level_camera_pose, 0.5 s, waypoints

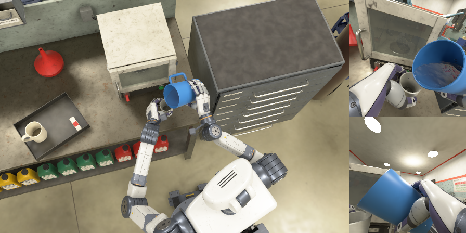R 109 1577 699, -57 36 73, 17 -82 54, 96, tips 15 -15 122, 21 98 125, 3 97 126, -13 98 122, -27 97 106. L 8 1635 643, 63 64 44, 57 1 -82, 51, tips 15 -13 124, 21 -79 125, 4 -79 125, -12 -73 122, -28 -74 109. Base. Camera 1794, 3 94 34, 100 -3 0
R527894425443536573517418554096t500500500i500500500m500500500r500500500l500500500 L502909411563564544557501418051t500500500i500500500m500500500r500500500l500500500 B500500500

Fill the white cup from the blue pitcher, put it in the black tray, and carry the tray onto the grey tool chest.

R527893424443537574516417554082t502542504i499480501m501481498r500497500 L502909411563564544557500418036t500475496i499514498m500510497r499502500
